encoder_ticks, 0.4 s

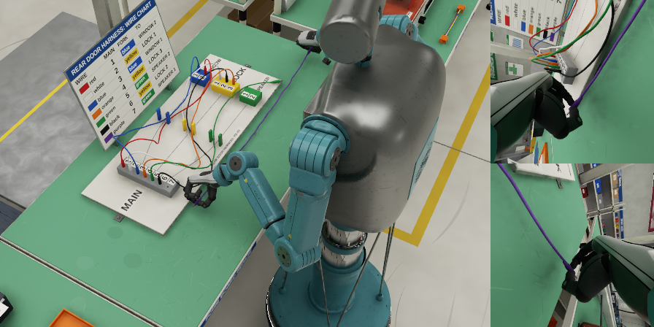R joints -16 42 13 106 13 -51 2, 389 -544 35, 6 -50 -87, 100 2 5, 0, tips 18 36 106, 19 56 108, 7 44 66. L joints -4 16 -26 122 -30 -83 17, 383 253 35, 5 49 -87, -100 2 -5, 0, tips 18 -36 106, 19 -56 108, 7 -44 66. Torso joints 391. Base. Camera -252 1070 1443, 32 -56 -77, -87 -49 -1
1863,2527,2198,3251,2192,1473,2068,0,18,36,106,19,56,108,7,44,66,2008,2229,1757,3439,1703,1106,2242,0,18,-36,106,19,-56,108,7,-44,66,391,0,0,2048

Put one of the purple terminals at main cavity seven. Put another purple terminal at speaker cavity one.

1939,2477,2123,3398,2040,1292,2093,0,18,40,104,20,51,105,7,45,63,2053,2299,1839,3490,1769,1072,2155,0,18,-40,104,19,-51,105,7,-45,63,392,0,0,2048
